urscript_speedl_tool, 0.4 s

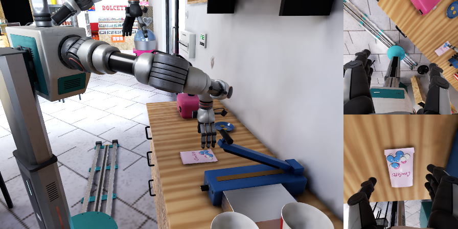R 143 523 907, 0 100 0, 17 0 -99, 113, tips 0 -66 145, 23 65 146, 0 65 146, -23 65 146. L -192 111 1288, 0 100 0, 76 0 -65, 126, tips 0 76 145, 23 -74 147, 0 -74 147, -23 -74 147. Base. Camera 1536, 0 41 91, 100 0 0

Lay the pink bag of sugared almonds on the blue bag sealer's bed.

speedl(in_tool([-0.012, -0.001, 0.103, 0.00, 0.00, 0.00]), a=5) # right
rq_move(24) # right
set_thumb([0.000, 0.000, 0.000]) # right
set_index([0.000, 0.000, 0.000]) # right
set_middle([0.000, 0.000, 0.000]) # right
set_ring([0.000, 0.000, 0.000]) # right
speedl(in_tool([0.000, 0.000, 0.000, 0.00, 0.00, 0.00]), a=5) # left
rq_move(0) # left
set_thumb([0.000, 0.000, 0.000]) # left
set_index([0.000, 0.000, 0.000]) # left
set_middle([0.000, 0.000, 0.000]) # left
set_ring([0.000, 0.000, 0.000]) # left
set_base([0.000, 0.000, 0.000])
